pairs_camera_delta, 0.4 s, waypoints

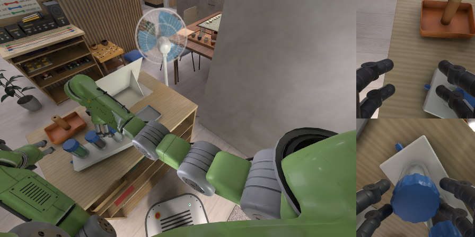R -331 47 662, 0 60 80, -2 80 -60, 60, tips 19 -39 146, 18 38 146, -18 39 146, -18 -39 146. L -566 148 534, -48 13 87, 64 -63 45, 55, tips 18 35 147, 18 -36 146, -18 -35 147, -18 36 147. Base. Camera 713, 0 -59 -81

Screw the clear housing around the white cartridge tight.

R: position x=+0 y=+0 z=-1 rotation rx=+0.1 ry=-30.0 rz=-40.7 grip=+1 thumb thumb_x=+0 thumb_y=-1 thumb_z=+0 index index_x=+0 index_y=+0 index_z=+0 middle middle_x=+0 middle_y=+1 middle_z=+0 ring ring_x=+0 ring_y=+0 ring_z=+0 | L: position x=+0 y=+0 z=+0 grip=+1 thumb thumb_x=+0 thumb_y=+0 thumb_z=+0 index index_x=+0 index_y=+0 index_z=+0 middle middle_x=+0 middle_y=+0 middle_z=+0 ring ring_x=+0 ring_y=+0 ring_z=+0 | base forward=+0 left=+0 turn_left=+0.0
